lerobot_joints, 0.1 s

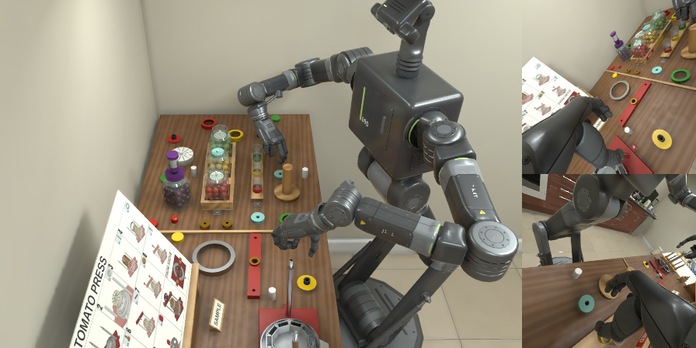R joints -2 60 -5 120 97 -90 -76, 252 -282 93, 0 1 -100, -30 96 0, 54, tips 15 12 124, 24 81 125, 6 81 125, -10 40 66, -22 39 59. L joints 75 73 -77 123 84 -54 4, 397 230 207, 0 -1 -100, -70 72 -1, 60, tips 15 -9 124, 24 -85 125, 6 -85 125, -10 -40 66, -21 -39 59. Torso joints 386. Base. Camera 811 1061 1191, -28 -73 -63, -94 35 0
{"right_j1.pos": -2.0, "right_j2.pos": 60.1, "right_j3.pos": -5.1, "right_j4.pos": 119.9, "right_j5.pos": 96.8, "right_j6.pos": -90.1, "right_j7.pos": -76.0, "right_grip.pos": 56, "right_thumb_x.pos": 14.8, "right_thumb_y.pos": 12.5, "right_thumb_z.pos": 124.2, "right_index_x.pos": 24.2, "right_index_y.pos": 80.7, "right_index_z.pos": 125.1, "right_middle_x.pos": 6.0, "right_middle_y.pos": 81.4, "right_middle_z.pos": 125.3, "right_ring_x.pos": -9.7, "right_ring_y.pos": 40.1, "right_ring_z.pos": 66.0, "right_little_x.pos": -21.6, "right_little_y.pos": 39.2, "right_little_z.pos": 59.3, "left_j1.pos": 75.5, "left_j2.pos": 73.2, "left_j3.pos": -76.7, "left_j4.pos": 122.6, "left_j5.pos": 84.0, "left_j6.pos": -54.4, "left_j7.pos": 3.8, "left_grip.pos": 63, "left_thumb_x.pos": 15.0, "left_thumb_y.pos": -9.4, "left_thumb_z.pos": 124.4, "left_index_x.pos": 23.9, "left_index_y.pos": -84.9, "left_index_z.pos": 124.9, "left_middle_x.pos": 6.3, "left_middle_y.pos": -84.5, "left_middle_z.pos": 125.2, "left_ring_x.pos": -10.0, "left_ring_y.pos": -40.4, "left_ring_z.pos": 65.7, "left_little_x.pos": -21.1, "left_little_y.pos": -39.1, "left_little_z.pos": 59.3, "t1.pos": 386.5, "forward.pos": 0.0, "left.pos": 0.0, "turn_left.pos": 0.0}

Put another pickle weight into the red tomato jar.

{"right_j1.pos": -1.5, "right_j2.pos": 58.3, "right_j3.pos": -10.8, "right_j4.pos": 118.9, "right_j5.pos": 93.6, "right_j6.pos": -92.3, "right_j7.pos": -84.5, "right_grip.pos": 56, "right_thumb_x.pos": 14.8, "right_thumb_y.pos": 12.3, "right_thumb_z.pos": 124.2, "right_index_x.pos": 24.2, "right_index_y.pos": 80.9, "right_index_z.pos": 125.1, "right_middle_x.pos": 5.9, "right_middle_y.pos": 81.6, "right_middle_z.pos": 125.3, "right_ring_x.pos": -9.7, "right_ring_y.pos": 40.2, "right_ring_z.pos": 66.1, "right_little_x.pos": -21.1, "right_little_y.pos": 39.3, "right_little_z.pos": 59.3, "left_j1.pos": 75.5, "left_j2.pos": 73.2, "left_j3.pos": -76.7, "left_j4.pos": 122.6, "left_j5.pos": 84.0, "left_j6.pos": -54.4, "left_j7.pos": 3.8, "left_grip.pos": 63, "left_thumb_x.pos": 15.0, "left_thumb_y.pos": -9.3, "left_thumb_z.pos": 124.3, "left_index_x.pos": 24.0, "left_index_y.pos": -85.5, "left_index_z.pos": 125.2, "left_middle_x.pos": 6.3, "left_middle_y.pos": -84.3, "left_middle_z.pos": 125.2, "left_ring_x.pos": -10.1, "left_ring_y.pos": -40.1, "left_ring_z.pos": 65.5, "left_little_x.pos": -20.5, "left_little_y.pos": -38.6, "left_little_z.pos": 58.9, "t1.pos": 386.4, "forward.pos": 0.0, "left.pos": 0.0, "turn_left.pos": 0.0}
